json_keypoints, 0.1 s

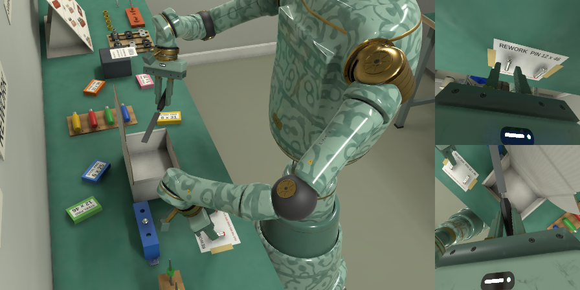R 440 -144 241, 17 27 -95, 86 -52 0, 18. L 389 182 38, -43 0 -90, 1 -100 -1, 29. Base. Camera 616 898 984, -24 -72 -65, -96 29 3
{"right": {"points": [420.5, -176.3, 355.0, 424.0, -133.6, 241.3, 456.8, -153.4, 241.3]}, "left": {"points": [439.8, 181.8, 146.0, 388.8, 157.5, 37.3, 388.2, 206.6, 37.7]}, "base": [0.0, 0.0, 0.000]}

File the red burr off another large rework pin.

{"right": {"points": [420.4, -176.3, 355.2, 431.8, -138.4, 241.4, 448.9, -148.7, 241.5]}, "left": {"points": [441.7, 180.9, 134.7, 391.0, 155.9, 26.1, 389.7, 205.0, 26.5]}}
